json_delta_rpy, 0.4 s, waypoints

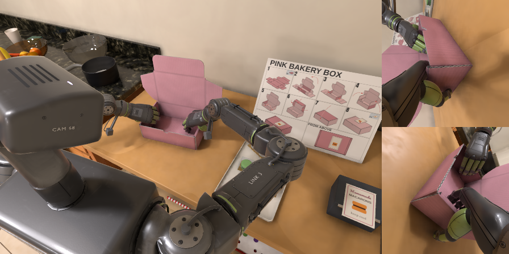R 546 -21 19, 30 1 -95, -7 100 -1, 71, tips 15 3 124, 19 89 125, 4 89 125, -13 84 122, -27 86 109. L 538 201 29, 64 7 -77, -9 100 1, 6, tips 16 -38 122, 20 -57 123, 4 -59 123, -12 -59 121, -27 -62 109. Base. Camera -79 -308 714, 64 33 -69, 40 -92 -7

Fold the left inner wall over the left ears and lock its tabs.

{"right": {"position": {"x": -1.1, "y": -1.3, "z": -10.1}, "rotation": {"roll": -1.8, "pitch": 0.3, "yaw": 0.1}, "grip": 0.75, "thumb": {"thumb_x": -0.2, "thumb_y": 0.2, "thumb_z": 0.3}, "index": {"index_x": 2.1, "index_y": -0.2, "index_z": 0.5}, "middle": {"middle_x": 0.0, "middle_y": -0.6, "middle_z": 0.0}, "ring": {"ring_x": 0.0, "ring_y": -0.2, "ring_z": 0.0}, "little": {"little_x": -0.1, "little_y": 0.0, "little_z": 0.0}}, "left": {"position": {"x": 0.8, "y": -1.8, "z": 8.0}, "rotation": {"roll": -0.3, "pitch": -0.6, "yaw": -0.2}, "grip": 0.00, "thumb": {"thumb_x": 2.0, "thumb_y": -28.6, "thumb_z": -14.0}, "index": {"index_x": -0.7, "index_y": 14.7, "index_z": -5.3}, "middle": {"middle_x": -0.1, "middle_y": 8.4, "middle_z": -2.5}, "ring": {"ring_x": 0.0, "ring_y": 4.1, "ring_z": -1.6}, "little": {"little_x": 0.0, "little_y": 3.7, "little_z": 0.0}}, "base": {"forward": 0.1, "left": -0.1, "turn_left": -0.1}}
